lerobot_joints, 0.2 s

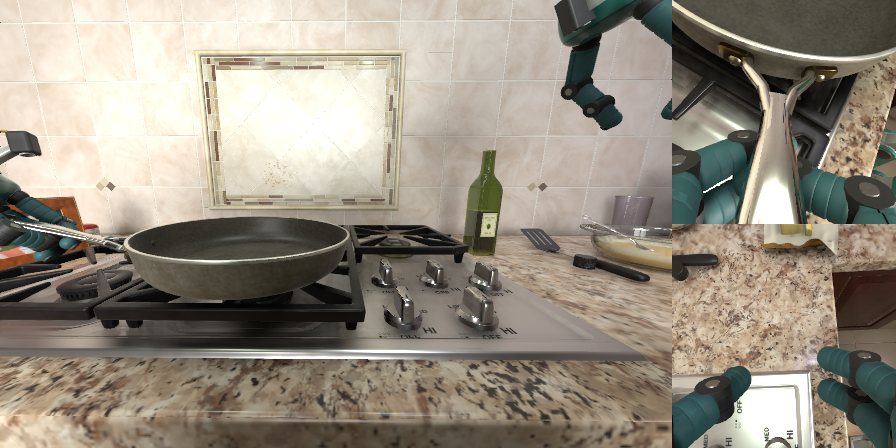R joints 134 66 -111 96 -75 104 45, 452 -318 264, 1 -48 -88, -100 0 -1, 42, tips 0 -30 146, 12 29 147, -12 29 147. L joints 68 93 -68 92 -39 62 -150, 468 337 101, 17 -66 -73, -89 -43 18, 0, tips 0 -16 117, 12 -1 134, -12 2 129. Torso joints 484. Base. Head 0 10. Camera 202 1 186, 98 0 -18, 0 -100 0
{"right_j1.pos": 134.1, "right_j2.pos": 66.2, "right_j3.pos": -110.9, "right_j4.pos": 95.9, "right_j5.pos": -74.9, "right_j6.pos": 103.5, "right_j7.pos": 44.9, "right_grip.pos": 33, "right_thumb_x.pos": 0.0, "right_thumb_y.pos": -30.0, "right_thumb_z.pos": 145.7, "right_index_x.pos": 11.5, "right_index_y.pos": 29.3, "right_index_z.pos": 146.8, "right_middle_x.pos": -11.5, "right_middle_y.pos": 29.4, "right_middle_z.pos": 146.7, "left_j1.pos": 68.2, "left_j2.pos": 92.5, "left_j3.pos": -67.9, "left_j4.pos": 91.8, "left_j5.pos": -38.9, "left_j6.pos": 61.8, "left_j7.pos": -150.0, "left_grip.pos": 0, "left_thumb_x.pos": 0.0, "left_thumb_y.pos": -16.1, "left_thumb_z.pos": 117.3, "left_index_x.pos": 11.5, "left_index_y.pos": -1.0, "left_index_z.pos": 134.1, "left_middle_x.pos": -11.5, "left_middle_y.pos": 2.0, "left_middle_z.pos": 129.0, "t1.pos": 483.7, "forward.pos": 0.0, "left.pos": 0.0, "turn_left.pos": 0.0, "pan.pos": -0.1, "tilt.pos": 10.4}

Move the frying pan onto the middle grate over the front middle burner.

{"right_j1.pos": 133.9, "right_j2.pos": 66.2, "right_j3.pos": -111.0, "right_j4.pos": 95.9, "right_j5.pos": -74.9, "right_j6.pos": 103.4, "right_j7.pos": 44.8, "right_grip.pos": 33, "right_thumb_x.pos": 0.0, "right_thumb_y.pos": -30.1, "right_thumb_z.pos": 145.9, "right_index_x.pos": 11.5, "right_index_y.pos": 29.4, "right_index_z.pos": 147.1, "right_middle_x.pos": -11.5, "right_middle_y.pos": 29.3, "right_middle_z.pos": 146.8, "left_j1.pos": 68.5, "left_j2.pos": 91.2, "left_j3.pos": -68.5, "left_j4.pos": 91.1, "left_j5.pos": -40.7, "left_j6.pos": 62.7, "left_j7.pos": -149.6, "left_grip.pos": 0, "left_thumb_x.pos": 0.0, "left_thumb_y.pos": -24.8, "left_thumb_z.pos": 103.6, "left_index_x.pos": 11.5, "left_index_y.pos": 14.0, "left_index_z.pos": 123.2, "left_middle_x.pos": -11.5, "left_middle_y.pos": 13.3, "left_middle_z.pos": 120.2, "t1.pos": 484.2, "forward.pos": 0.1, "left.pos": 0.1, "turn_left.pos": 0.0, "pan.pos": -0.1, "tilt.pos": 10.4}
